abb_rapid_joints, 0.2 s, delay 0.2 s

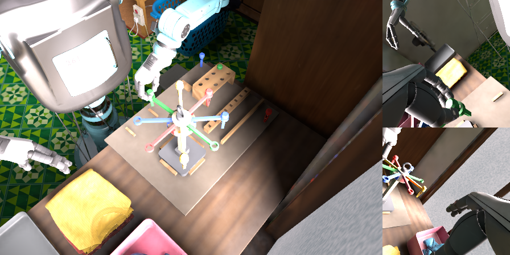R joints 58 86 -33 124 101 -50 -3, 447 -282 353, 26 22 -94, 72 61 34, 96, tips 15 -12 123, 21 106 124, 4 106 125. L joints 94 44 -76 120 100 -64 -10, 383 67 275, 0 0 -100, -8 100 0, 14, tips 15 -30 124, 21 -61 125, 4 -57 125. Torso joints 320. Base. Camera 879 -238 991, -37 37 -85, 68 73 2
T_ROB_R: MoveAbsJ [58.3,86.2,-33.0,124.0,101.0,-49.9,-2.7], vmax, fine, tool0;
T_ROB_R: g_MoveTo 96.0;
T_ROB_R: Set_thumb [15.0,-12.0,123.1];
T_ROB_R: Set_index [21.2,105.6,124.2];
T_ROB_R: Set_middle [4.1,106.3,125.3];
T_ROB_L: MoveAbsJ [93.7,44.3,-76.4,120.5,99.9,-64.2,-9.9], vmax, fine, tool0;
T_ROB_L: g_MoveTo 14.1;
T_ROB_L: Set_thumb [15.0,-30.1,124.2];
T_ROB_L: Set_index [21.4,-60.9,124.9];
T_ROB_L: Set_middle [4.0,-57.4,124.9];
Set_torso [320.5];
Set_base [0.0,0.0,0.0];

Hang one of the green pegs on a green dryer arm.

T_ROB_R: MoveAbsJ [58.4,86.0,-33.0,123.9,100.9,-50.1,-2.8], vmax, fine, tool0;
T_ROB_R: Set_middle [4.0,106.3,125.3];
T_ROB_L: MoveAbsJ [91.8,44.6,-77.5,120.8,98.0,-63.0,-10.3], vmax, fine, tool0;
T_ROB_L: g_MoveTo 0.2;
T_ROB_L: Set_thumb [17.2,-49.1,118.2];
T_ROB_L: Set_index [19.9,-49.4,121.1];
T_ROB_L: Set_middle [4.4,-52.0,122.7];
